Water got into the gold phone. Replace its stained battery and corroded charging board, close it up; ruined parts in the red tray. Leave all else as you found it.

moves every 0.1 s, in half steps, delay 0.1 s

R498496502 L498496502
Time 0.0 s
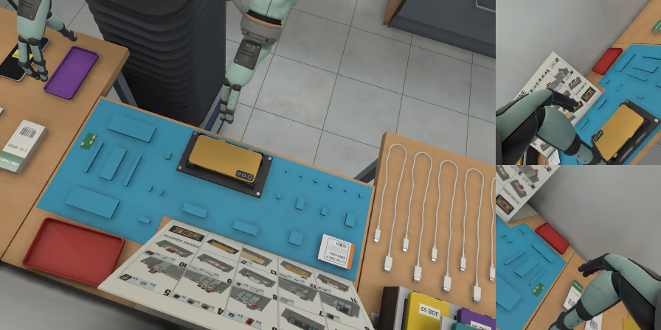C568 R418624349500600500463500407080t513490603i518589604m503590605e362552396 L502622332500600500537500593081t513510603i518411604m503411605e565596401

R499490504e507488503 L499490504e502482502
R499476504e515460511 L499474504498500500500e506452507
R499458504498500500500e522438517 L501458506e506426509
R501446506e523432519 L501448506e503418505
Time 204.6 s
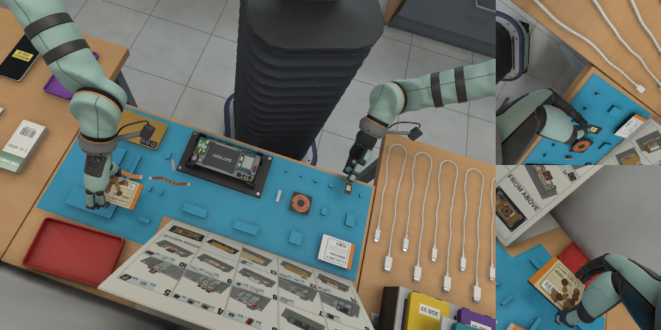C568 R437661291496600500474499404053t512504605i518570605m504570605e420574367 L571670310457506410505401491000t514465604i515456605m505462552e641593346

R467496407498498498500
R472498414
R475502426500500498500
R483516444
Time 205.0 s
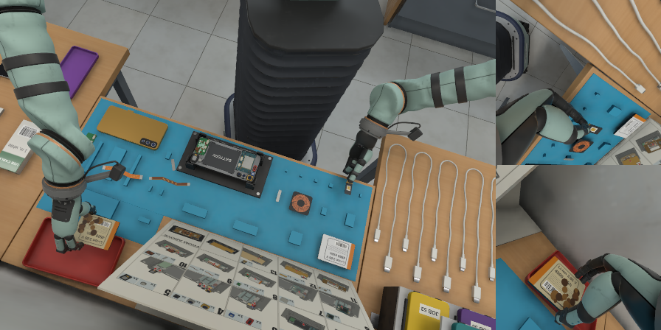C568 R429662271498600499475499403053t512504605i518570605m504570605e427579355 L571670310457506410505401491000t514465604i515456605m505462552e641593346

R492530465498500500500
R498536484
R502532498
R504518501
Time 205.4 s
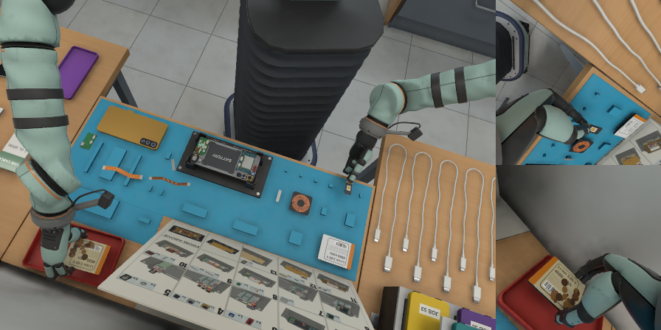C568 R426668264498600499475498403053t512504605i518570605m504570605e433586350 L571670310457506410505401491000t514465604i515456605m505462552e641593346

hold
hold
hold
R503496503
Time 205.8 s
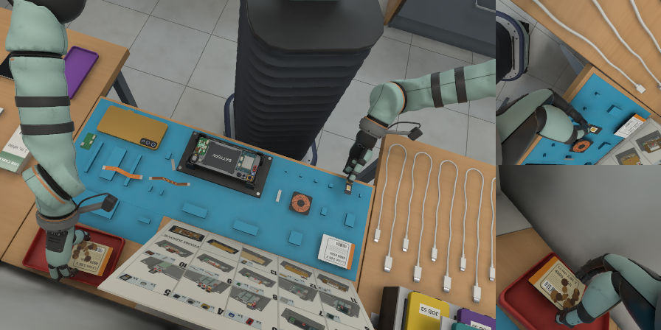C568 R426670264498600499475498403053t512504605i518570605m504570605e434587349 L571670310457506410505401491000t514465604i515456605m505462552e641593346

hold
R503494503
R505494505
hold
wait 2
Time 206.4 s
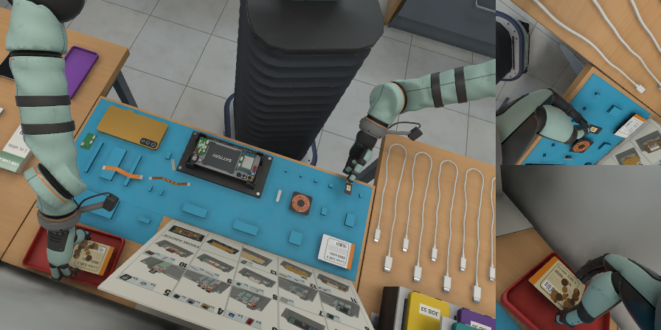C568 R427670264498600499475498403053t512504605i518570605m504570605e433586350 L571670310457506410505401491000t514465604i515456605m505462552e641593346

R497506505
R495518505
R495522507
R495518507t502516499
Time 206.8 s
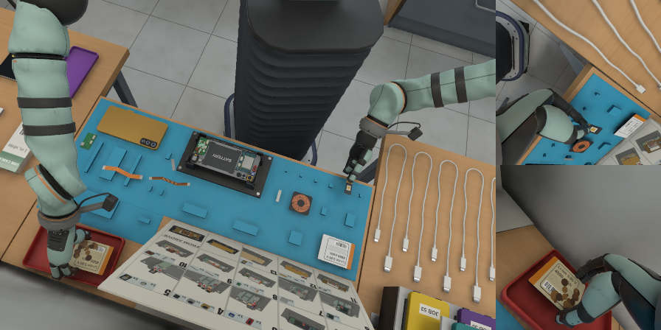C568 R426673265498600499475498403053t512504605i518570605m504570605e435589349 L571670310457506410505401491000t514465604i515456605m505462552e641593346

R497512505
R501508504
hold
hold
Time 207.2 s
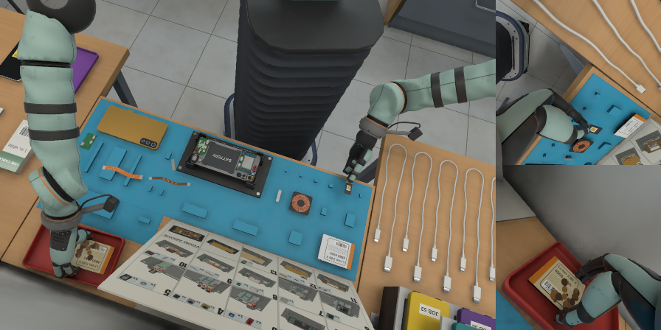C568 R425677265498600499475498403053t513504605i518570605m504570605e436591349 L571670310457506410505401491000t514465604i515456605m505462552e641593346

hold
R502498502t501512500i499492500m500496500
Rt500504500i500497500m500499500
Rt500499500i500501500m500501500
Ri500501500m500501500
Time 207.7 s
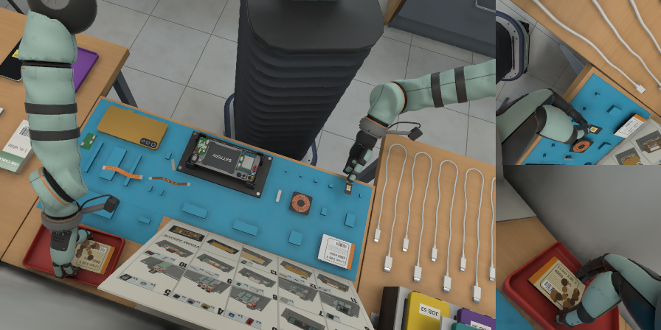C568 R425677265498600499475498403054t513504605i518570606m504571605e436591349 L571670310457506410505401491000t514465604i515456605m505462552e641593346

Rt500498500i500502500m500502500
Rt500498500i500502500m500503500
Rt500496500i500503500m500504500
Rm500504500
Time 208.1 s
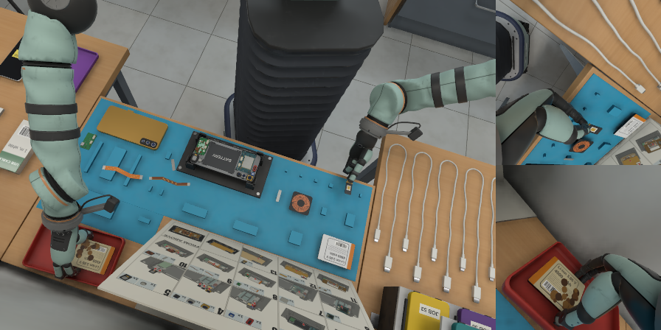C568 R425677265498600499475498403058t513502605i518573606m504572605e436591349 L572670310457506410505401491000t514465604i515456605m505462552e641593346

Rt501496500m500504500
Rm500504500
Rm500504500
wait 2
R500490502m500504500
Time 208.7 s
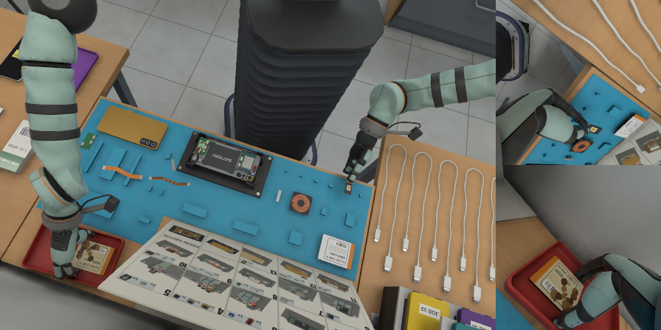C568 R425677265498600499475498403064t513498605i518575606m504575605e436591349 L572670310457506410505401491000t514465604i515456605m505462552e641593346

R502484502m500504499
R503472503t499500500i500503500m500504500
R503460505t499502500i500501500m500499500
R504454507t500508501i499496500m500496500
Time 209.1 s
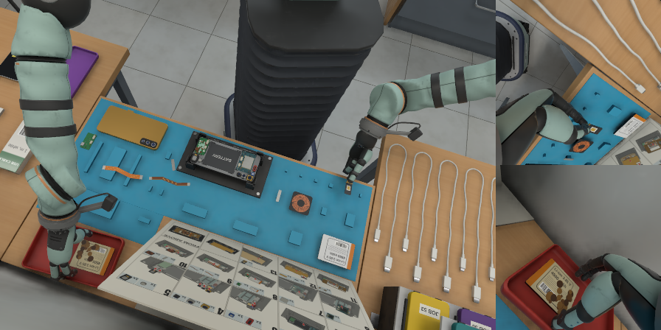C568 R425672265498600499475498403067t513498605i518576606m504579605e433587350 L571670310457506410505401491000t514465604i515456605m505462552e641593346

R507454511t500503500i500501500m500499500
R518456525t500506500i500497500m500498500
R528464543t500498499i500504499m500501500
R542480566m500501500
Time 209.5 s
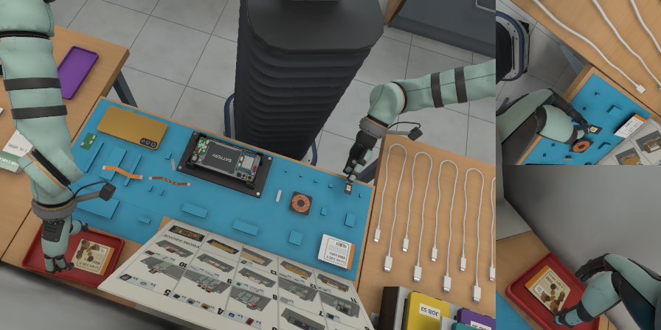C568 R428663270497600498475498403059t513504605i518574606m504576605e427580356 L571670310457506410505401491000t514465604i515456605m505462552e641593346

R551492583i500503500
R555496590e471478545
R560498591
R568498585502502498500
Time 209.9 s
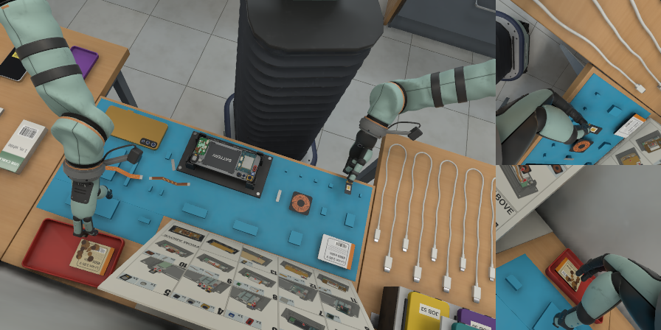C568 R438662286497600498475497403064t513501604i518577605m504577605e421576364 L571670310457506410505401491000t514465604i515456605m505462552e641593346

R576498575
R587500558
R597500540
R602498514500502500500
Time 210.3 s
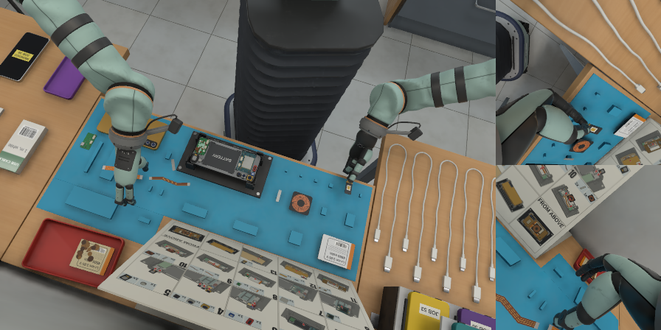C568 R455662301498600498474497403064t513501604i518577606m504577605e419576369 L571670310457506410505401491000t514465604i515456605m505462552e641593346

R605498493e534546449
R604498479e546546438
R600498471e552546439
R601496467500500498500e560546439
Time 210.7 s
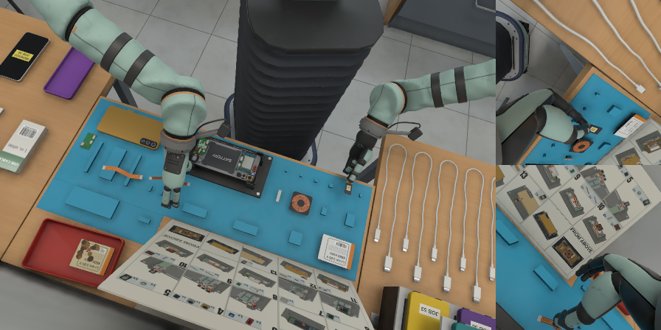C568 R480663297498600498473498404064t513501604i518577606m504577605e429589356 L571670310457506410505401491000t514465604i515456605m505462552e641593346

R601494467500502498500e567542442
R599494467e574538444
R600496469e578534447
R600498469e583532450
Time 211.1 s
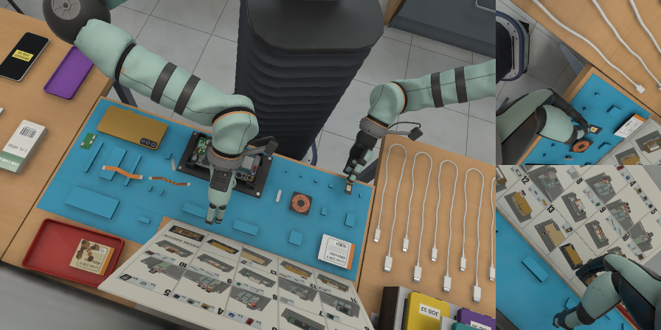C568 R503662290499600498472498404064t513501604i518577606m504577605e445597344 L572670310457506410505401491000t514465604i515456605m505462552e641593346

R599496467e586526456
R597496468e592520461
R597496468498502498500e595516466
R597496468e598512470
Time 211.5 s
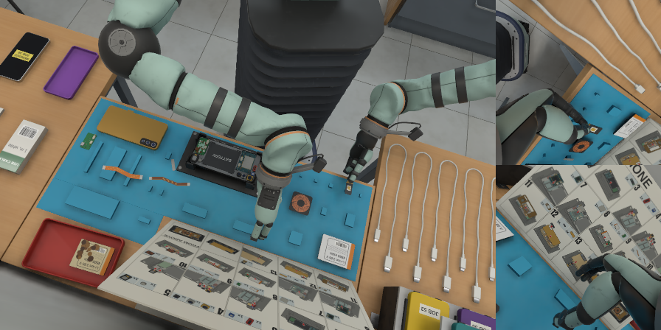C568 R525662282499600498471498404064t513501604i518577606m504577605e465602335 L572670310457506410505401491000t514465604i515456605m505462552e641593346

R597496468e603506475
R597496468e607502482
R597496468e610496489
R593498469498502498500e614492497
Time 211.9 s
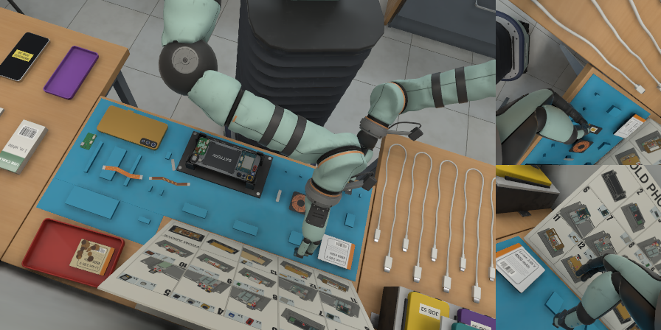C568 R544662275499600498471498404064t513501604i518577606m504577605e482602331 L572670310457506410505401491000t514465604i515456605m505462552e641593346

R586502470e612488505
R563518480
R538534487
R517540492
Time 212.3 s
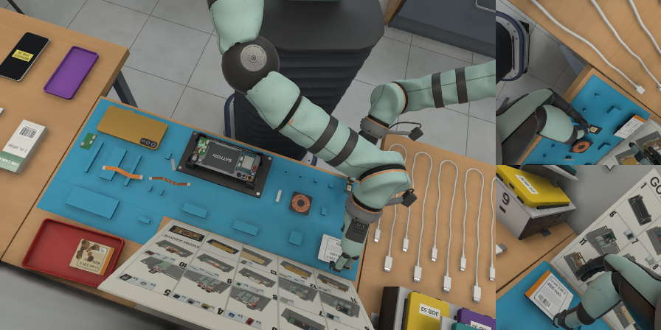C568 R562667269499600498470498405064t513501604i518577606m504577605e510601334 L572670310457506410505401491000t514465604i515456605m505462552e641593346

R502538498
R496522501
hold
hold
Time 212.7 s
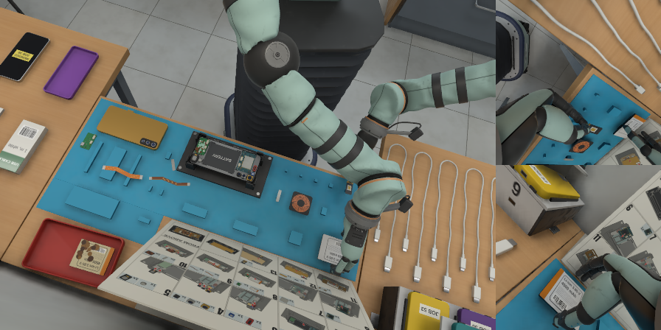C568 R563673269499600498470498405064t513501604i518577606m504577605e515602337 L572670310457506410505401491000t514465604i515456605m505462552e641593346

hold
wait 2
R494498501
R492498502
hold
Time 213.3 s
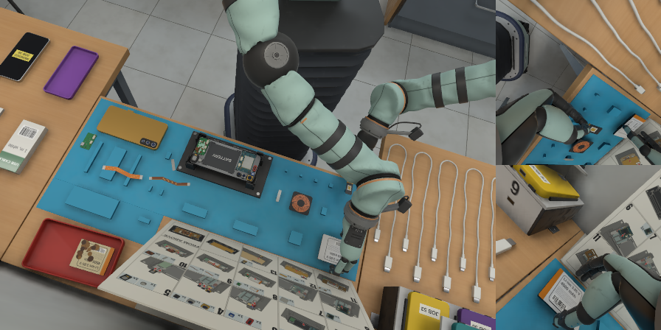C568 R562673269499600497470497405064t513501604i518577606m504577605e515603337 L572670310457506410505401491000t514465604i515456605m505462552e641593346

hold
R497504505
R497512505
R497512505
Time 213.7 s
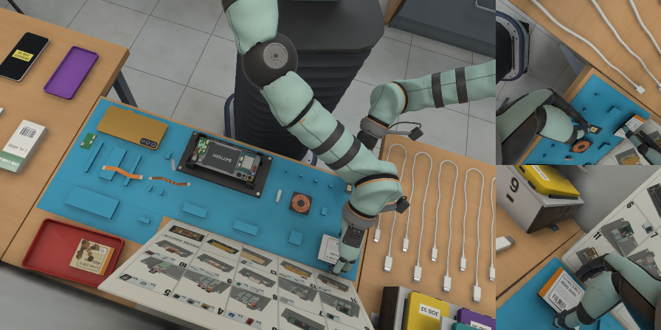C568 R562675269499600497470497405064t513501604i518577606m504577605e515603337 L572670310457506410505401491000t514465604i515456605m505462552e641593346

R497508505
hold
R497498503
hold
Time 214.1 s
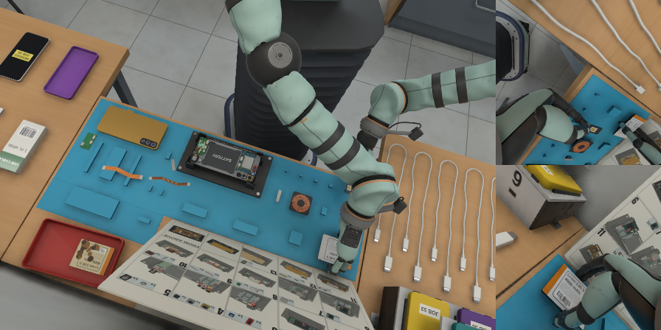C568 R562676269499600497470497405064t513501604i518577606m504577605e516604338 L572670310457506410505401491000t514465604i515456605m505462552e641593346

hold
Rt500504500i500498500m500497500
Rt500506500i500496500m500495500
Rt500506500i500496500m500495500
Rt500506500i500496500m500495500
Rt500501500i500496500m499500500
Rt500502500i500500499
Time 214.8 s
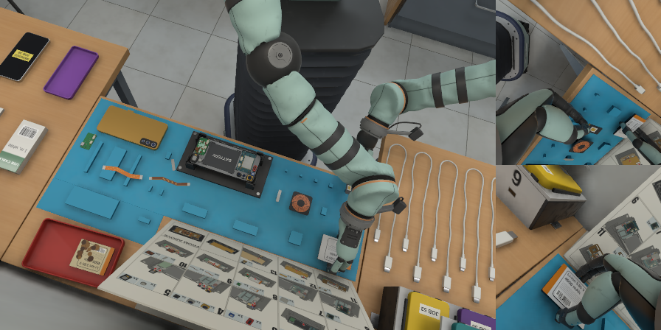C568 R562676269499600497470497405056t513505604i518573605m503574605e516604338 L572670310457506410505401491000t514465604i515456605m505462552e641593346

Rt500507500i500497500m500498500
Rt500513500i500494500m500496500
Rt500515499i500491500m500495499
hold
Rt501515499i500490500m500493500
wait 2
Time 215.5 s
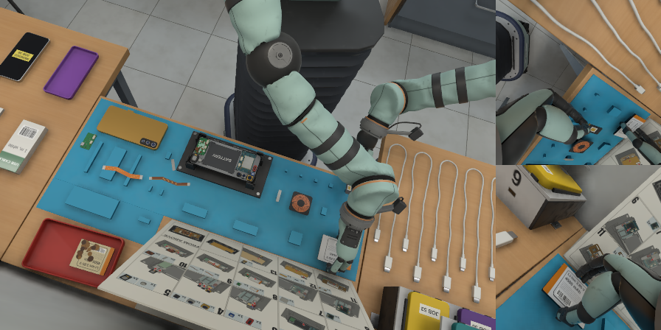C568 R562676269499600497470497405053t513507604i518573605m503573605e516604338 L572670310457506410505401491000t514465604i515456605m505462552e641593346

R498492502
R498490502
R497486503e496490493
R497482505
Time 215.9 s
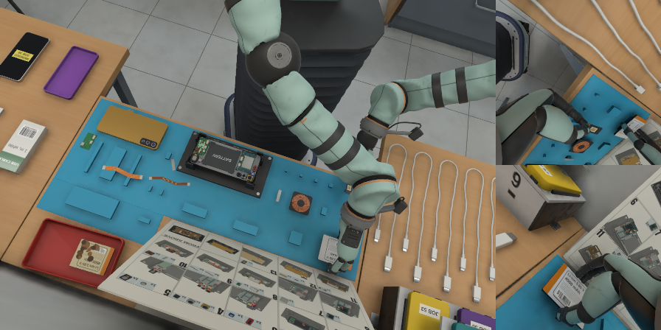C568 R562675269499600497470497405053t513507605i518572605m503573606e516604338 L572670310457506410505401491000t514465604i515456605m505462552e641593346

R497486503
hold
R498494502
hold
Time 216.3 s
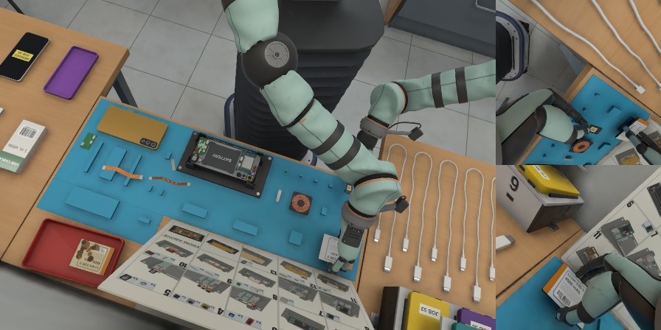C568 R562674269499600497470497405053t513507605i518572605m503573606e515602336 L572670310457506410505401491000t514465604i515456605m505462552e641593346

hold
hold
R497482503
R495466505
R493456506
